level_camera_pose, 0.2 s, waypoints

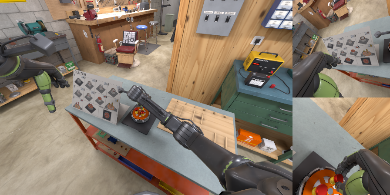R -26 545 512, 0 100 0, 40 0 92, 13, tips 11 34 123, 24 61 125, 7 63 125, -10 43 56, -22 42 51. L -276 231 263, 1 100 0, 22 0 -97, 96, tips 15 12 123, 21 -106 124, 4 -106 125, -13 -107 122, -28 -104 102. Base. Camera 657, 0 67 74, 100 0 0
R493636378500600500540500592013t500500500i500500500m500500500r500500500l500500500 L431558316501600500522500403096t500500500i500500500m500500500r500500500l500500500 B500500500

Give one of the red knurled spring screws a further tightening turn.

R494636378500600500540500592000t511529487i497487495m499484492
